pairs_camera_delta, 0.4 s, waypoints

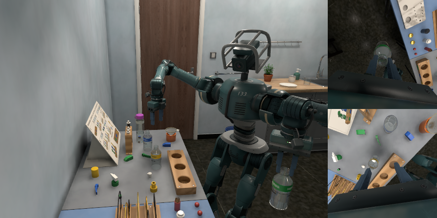R -40 66 1325, -1 94 33, 58 -26 77, 65. L 384 193 747, 0 95 33, -84 -18 51, 26. Base. Camera 753, 1 -94 -33

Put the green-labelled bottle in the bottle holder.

R: position x=+0 y=+0 z=+0 | L: position x=-54 y=-11 z=+140 rotation rx=+0.2 ry=+1.4 rz=+0.9 grip=-6 | base forward=+0 left=+0 turn_left=+0.0
